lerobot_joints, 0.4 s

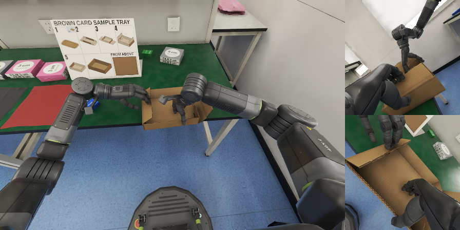R joints 71 32 -70 105 52 -87 52, 486 -83 30, -27 -7 -96, 93 25 -28, 81, tips 15 0 124, 21 93 125, 4 99 124, -12 91 121, -27 92 108. L joints 48 27 -27 80 103 -76 -66, 534 88 79, 3 -55 -84, -4 83 -55, 47, tips 15 -16 124, 21 -78 126, 4 -78 125, -12 -79 122, -28 -81 109. Torso joints 188. Base. Head -6 46. Camera 148 -7 530, 57 -7 -82, -10 -99 2
{"right_j1.pos": 71.3, "right_j2.pos": 31.8, "right_j3.pos": -70.0, "right_j4.pos": 105.2, "right_j5.pos": 52.3, "right_j6.pos": -87.0, "right_j7.pos": 51.6, "right_grip.pos": 84, "right_thumb_x.pos": 15.2, "right_thumb_y.pos": 0.3, "right_thumb_z.pos": 124.3, "right_index_x.pos": 20.7, "right_index_y.pos": 93.2, "right_index_z.pos": 125.4, "right_middle_x.pos": 3.8, "right_middle_y.pos": 99.5, "right_middle_z.pos": 123.5, "right_ring_x.pos": -12.1, "right_ring_y.pos": 91.3, "right_ring_z.pos": 121.5, "right_little_x.pos": -27.5, "right_little_y.pos": 92.5, "right_little_z.pos": 108.0, "left_j1.pos": 48.5, "left_j2.pos": 27.4, "left_j3.pos": -26.7, "left_j4.pos": 80.2, "left_j5.pos": 103.1, "left_j6.pos": -75.9, "left_j7.pos": -66.4, "left_grip.pos": 49, "left_thumb_x.pos": 15.3, "left_thumb_y.pos": -15.7, "left_thumb_z.pos": 124.0, "left_index_x.pos": 20.9, "left_index_y.pos": -78.3, "left_index_z.pos": 125.5, "left_middle_x.pos": 4.1, "left_middle_y.pos": -77.9, "left_middle_z.pos": 125.2, "left_ring_x.pos": -12.2, "left_ring_y.pos": -78.9, "left_ring_z.pos": 121.9, "left_little_x.pos": -27.8, "left_little_y.pos": -80.9, "left_little_z.pos": 109.2, "t1.pos": 187.6, "forward.pos": 0.0, "left.pos": 0.0, "turn_left.pos": 0.0, "pan.pos": -5.8, "tilt.pos": 45.9}

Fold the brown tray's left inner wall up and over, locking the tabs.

{"right_j1.pos": 70.8, "right_j2.pos": 31.4, "right_j3.pos": -70.5, "right_j4.pos": 103.6, "right_j5.pos": 53.8, "right_j6.pos": -87.5, "right_j7.pos": 50.9, "right_grip.pos": 83, "right_thumb_x.pos": 14.6, "right_thumb_y.pos": 1.2, "right_thumb_z.pos": 124.5, "right_index_x.pos": 20.8, "right_index_y.pos": 94.4, "right_index_z.pos": 125.5, "right_middle_x.pos": 3.8, "right_middle_y.pos": 98.0, "right_middle_z.pos": 125.6, "right_ring_x.pos": -12.2, "right_ring_y.pos": 91.1, "right_ring_z.pos": 121.5, "right_little_x.pos": -27.5, "right_little_y.pos": 92.5, "right_little_z.pos": 108.2, "left_j1.pos": 50.9, "left_j2.pos": 27.2, "left_j3.pos": -30.2, "left_j4.pos": 81.3, "left_j5.pos": 98.3, "left_j6.pos": -75.7, "left_j7.pos": -62.3, "left_grip.pos": 50, "left_thumb_x.pos": 15.4, "left_thumb_y.pos": -15.6, "left_thumb_z.pos": 124.1, "left_index_x.pos": 21.0, "left_index_y.pos": -80.0, "left_index_z.pos": 125.6, "left_middle_x.pos": 4.0, "left_middle_y.pos": -77.8, "left_middle_z.pos": 125.2, "left_ring_x.pos": -12.2, "left_ring_y.pos": -78.7, "left_ring_z.pos": 121.9, "left_little_x.pos": -27.8, "left_little_y.pos": -80.7, "left_little_z.pos": 109.2, "t1.pos": 187.0, "forward.pos": -0.1, "left.pos": 0.0, "turn_left.pos": 0.0, "pan.pos": -5.9, "tilt.pos": 45.9}
